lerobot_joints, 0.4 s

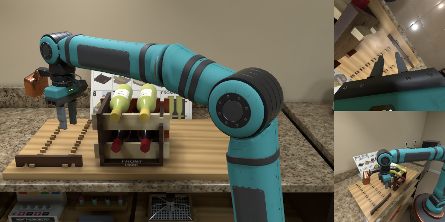R joints -44 5 84 0 90 -9, 527 454 1049, 0 -1 -100, -80 60 -1, 32. Camera -464 342 1450, 92 -17 -36, -19 -98 0
{"j1.pos": -44.4, "j2.pos": 5.3, "j3.pos": 84.5, "j4.pos": -0.5, "j5.pos": 90.2, "j6.pos": -8.9, "grip.pos": 29}

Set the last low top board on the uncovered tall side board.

{"j1.pos": -47.3, "j2.pos": 5.6, "j3.pos": 90.3, "j4.pos": -0.3, "j5.pos": 83.9, "j6.pos": -31.4, "grip.pos": 29}
